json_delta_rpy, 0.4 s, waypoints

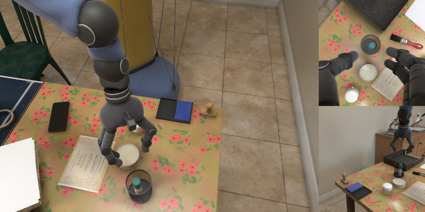R 865 -530 227, 34 -11 -93, -17 -98 6, 60, tips 0 -42 176, 15 41 178, -15 40 178. Camera 1168 -628 847, -50 33 -80, 55 83 -1

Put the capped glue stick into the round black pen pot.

{"done": true}
